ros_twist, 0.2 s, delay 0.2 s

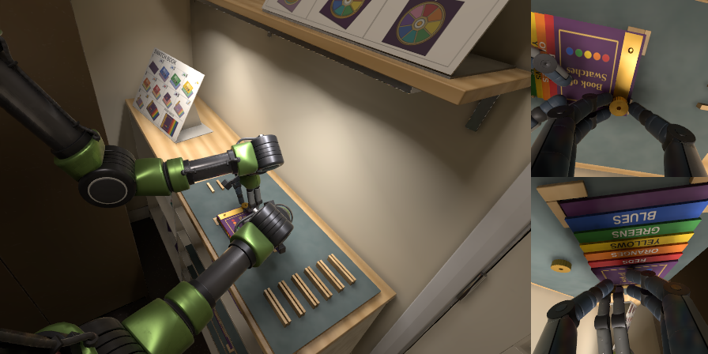R 564 116 937, -4 67 -74, -100 -5 0, 16, tips 0 -16 145, 12 16 146, -12 16 147. L 572 196 932, 2 -2 -100, -16 99 -2, 21, tips 0 20 145, 12 -18 146, -12 -18 146. Camera 263 -350 1527, 44 66 -61, 87 -48 11

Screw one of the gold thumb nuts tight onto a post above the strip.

right_twist: {linear: {x: 0.000, y: 0.000, z: 0.000}, angular: {x: 0.00, y: 0.00, z: 0.00}}
right_gripper: {position: 0.017}
right_thumb: {thumb_x: 0.000, thumb_y: 0.000, thumb_z: 0.000}
right_index: {index_x: 0.000, index_y: 0.000, index_z: 0.000}
right_middle: {middle_x: 0.000, middle_y: 0.000, middle_z: 0.000}
left_twist: {linear: {x: 0.000, y: -0.002, z: 0.000}, angular: {x: 0.02, y: -0.02, z: -2.03}}
left_gripper: {position: 0.000}
left_thumb: {thumb_x: 0.000, thumb_y: 0.020, thumb_z: 0.011}
left_index: {index_x: 0.000, index_y: -0.014, index_z: 0.009}
left_middle: {middle_x: 0.000, middle_y: -0.014, middle_z: 0.008}
